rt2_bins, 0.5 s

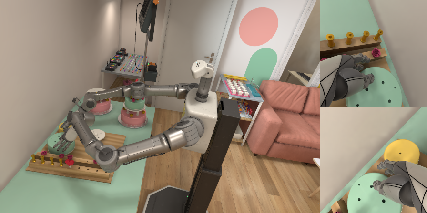R 833 123 145, 13 84 -53, 61 -49 -63, 45, tips 26 88 116, 35 144 115, 6 155 121, -23 146 116. L 819 157 140, 68 -51 -53, -9 -77 63, 43, tips 26 -88 116, 35 -144 115, 6 -151 126, -23 -145 116. Base. Camera 134 1075 1027, 11 -86 -50, -97 -21 15

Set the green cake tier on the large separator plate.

0 128 129 101 128 128 128 145 128 128 128 128 128 128 128 128 128 128 128 128 130 124 104 128 128 128 148 128 128 128 128 128 128 128 128 128 128 128 128 128 128 128
